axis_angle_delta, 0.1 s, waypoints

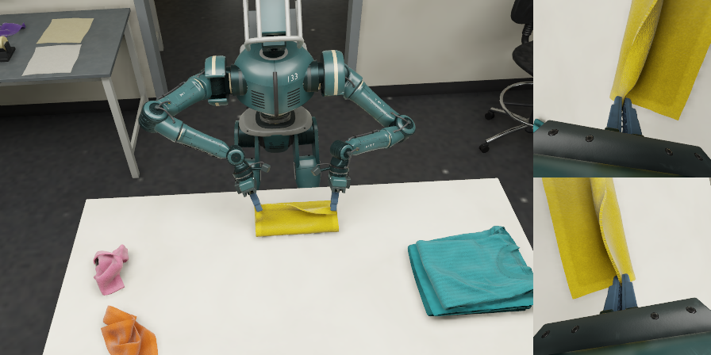R 442 -79 889, 42 33 -85, 90 0 44, 3. L 446 184 878, 45 -14 -88, -89 -1 -45, 4. Base. Camera 1670 -32 2281, -70 -1 -71, 3 100 -4

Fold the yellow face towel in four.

right position: -2.8 -0.1 -1.9; rotation: 0.01 -1.00 -0.02 5.3; gripper: 0.0
left position: -2.6 0.0 -1.7; rotation: 0.01 -1.00 -0.02 5.0; gripper: 0.3
base: 0.0 0.0 0.0
